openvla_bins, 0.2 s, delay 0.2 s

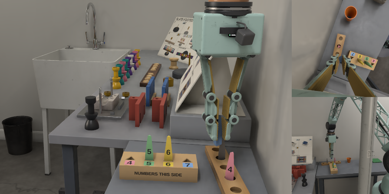R 158 66 713, 0 96 28, -100 3 -10, 14. Camera 375, 1 -96 -28

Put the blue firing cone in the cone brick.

116 128 129 127 65 110 0
